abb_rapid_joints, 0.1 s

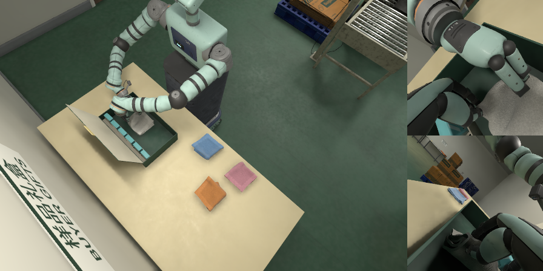R joints 51 32 -45 86 115 -62 -38, 484 14 70, 0 40 -92, 0 92 40, 4, tips 13 35 103, 18 51 105, 3 53 105. L joints 89 22 -81 55 121 -81 -18, 563 15 69, 0 40 -92, 0 92 40, 0, tips 11 -39 102, 17 -50 106, 3 -41 102. Torso joints 239. Base. Camera 769 684 1257, -34 -23 -91, -69 72 7
T_ROB_R: MoveAbsJ [51.3,32.4,-44.8,86.5,115.1,-62.0,-38.3], vmax, fine, tool0;
T_ROB_R: g_MoveTo 4.3;
T_ROB_R: Set_thumb [12.8,35.2,102.8];
T_ROB_R: Set_index [18.0,51.3,105.4];
T_ROB_R: Set_middle [3.1,52.8,105.3];
T_ROB_L: MoveAbsJ [88.9,22.2,-80.8,55.3,121.0,-80.9,-18.4], vmax, fine, tool0;
T_ROB_L: g_MoveTo 0.0;
T_ROB_L: Set_thumb [11.2,-39.0,102.2];
T_ROB_L: Set_index [16.9,-50.4,106.1];
T_ROB_L: Set_middle [3.1,-40.9,101.7];
Set_torso [238.5];
Set_base [0.0,0.0,0.0];

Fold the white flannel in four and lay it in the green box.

T_ROB_R: MoveAbsJ [52.6,33.8,-46.6,86.8,113.8,-63.5,-36.0], vmax, fine, tool0;
T_ROB_R: g_MoveTo 0.0;
T_ROB_R: Set_thumb [16.0,57.7,91.2];
T_ROB_R: Set_index [17.0,33.3,97.6];
T_ROB_R: Set_middle [4.0,43.8,101.3];
T_ROB_L: MoveAbsJ [87.1,22.1,-79.0,55.4,120.2,-77.6,-20.9], vmax, fine, tool0;
T_ROB_L: Set_thumb [15.8,-59.3,91.2];
T_ROB_L: Set_index [16.0,-28.4,96.1];
T_ROB_L: Set_middle [4.1,-38.9,100.7];
Set_base [-0.1,-0.1,0.0];
